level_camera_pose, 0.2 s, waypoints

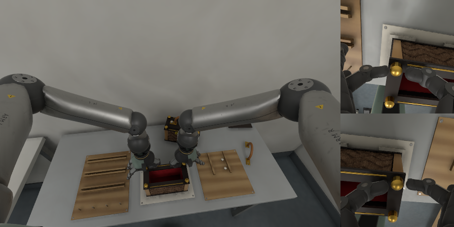R 63 703 307, 0 100 0, 95 0 30, 24, tips 0 -22 128, 23 88 140, 0 20 131, -23 88 141. L -110 702 285, 0 100 0, 98 0 21, 21, tips 0 20 128, 23 -79 145, 0 -19 130, -23 -82 144. Base. Camera 827, 0 75 66, 100 0 0
R516676327500600500595500530024t500500500i500500500m500500500r500500500 L473676321500600500598500521021t500500500i500500500m500500500r500500500 B500500500

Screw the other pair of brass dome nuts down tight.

R516675327500600500570500571024t500499500i500512491m500501499r500509493 L472676321500600500578500563022t500501500i500487492m500500501r500484490
